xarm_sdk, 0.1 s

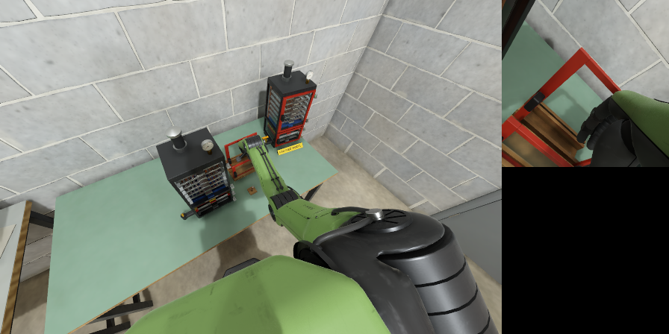R 646 -216 895, 3 -21 -98, 99 15 0, 29, tips 15 25 125, 24 69 125, 6 68 125, -10 40 66. Base. Head -22 55. Camera 117 -26 1587, 53 -21 -82, -37 -93 0
arm.set_servo_cartesian([646.2, -215.7, 894.9, 179.8, 12.0, 98.6])
arm.set_gripper_position(253)
arm.move_thumb(14.6, 24.8, 124.5)
arm.move_index(23.6, 68.5, 125.3)
arm.move_middle(5.9, 68.2, 125.0)
arm.move_ring(-9.9, 40.0, 66.1)
base.move(0.0, 0.0, 0.0)
head.move(-21.6, 55.1)

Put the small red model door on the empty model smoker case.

arm.set_servo_cartesian([646.3, -214.9, 894.2, 180.0, 12.2, 98.8])
arm.set_gripper_position(252)
arm.move_thumb(14.8, 24.4, 124.5)
arm.move_index(24.0, 68.4, 125.3)
arm.move_ring(-9.9, 40.0, 66.2)
